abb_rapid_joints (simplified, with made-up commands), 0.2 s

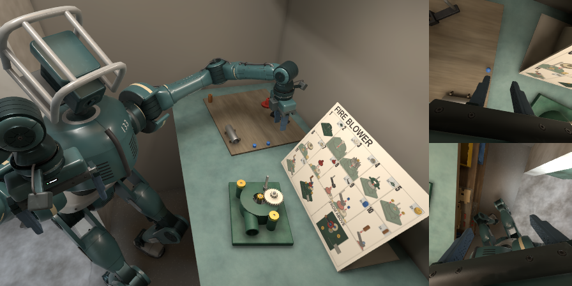R joints 151 52 -100 110 -40 112 -94, 278 -222 303, -1 0 -100, -35 -94 0, 110. L joints 111 65 -93 79 91 -105 -121, 483 462 144, 7 6 -100, 71 -70 0, 40. Torso joints 252. Base. Camera 662 -330 733, -38 64 -67, 86 51 1
T_ROB_R: MoveAbsJ [151.1,52.4,-99.9,110.4,-39.5,112.1,-94.3], v10, fine, tool0;
T_ROB_R: g_MoveTo 110.0;
T_ROB_L: MoveAbsJ [111.0,65.4,-92.9,79.4,91.1,-104.7,-121.2], v10, fine, tool0;
T_ROB_L: g_MoveTo 40.3;
Set_torso [251.6];
Set_base [0.0,0.0,0.0];

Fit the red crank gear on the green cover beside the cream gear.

T_ROB_R: MoveAbsJ [151.1,52.6,-100.0,110.5,-39.6,112.2,-94.5], v200, fine, tool0;
T_ROB_L: MoveAbsJ [111.0,65.3,-92.9,79.4,91.1,-104.7,-121.1], v400, fine, tool0;
Set_base [-9.8,10.3,3.9];
